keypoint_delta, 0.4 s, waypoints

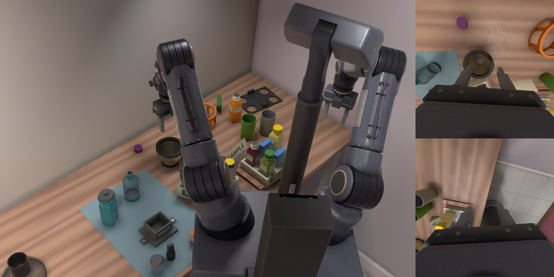R 506 1131 1335, 0 100 0, 88 0 -48, 58. L -98 1172 1315, 0 100 -1, 79 0 61, 58. Base. Camera 2092, 2 68 73, 100 -4 0

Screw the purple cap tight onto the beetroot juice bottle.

R500500500 L392538522487499512510499488 B500500500
